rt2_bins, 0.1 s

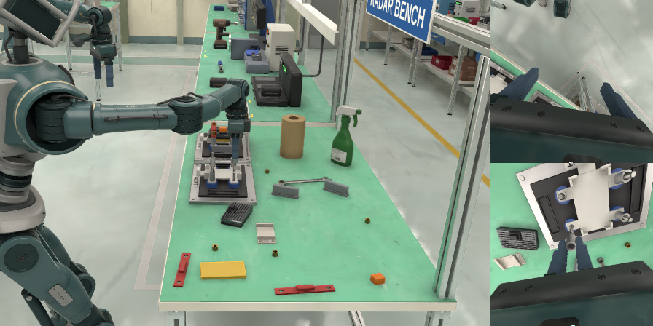R 599 -164 990, 0 0 -100, 53 85 0, 16. L 328 256 1162, 0 0 -100, 0 100 0, 110. Base. Camera -235 -1491 1619, 51 77 -39, 84 -54 3

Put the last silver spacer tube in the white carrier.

0 128 128 124 128 128 128 255 128 128 128 128 128 128 0 128 128 128
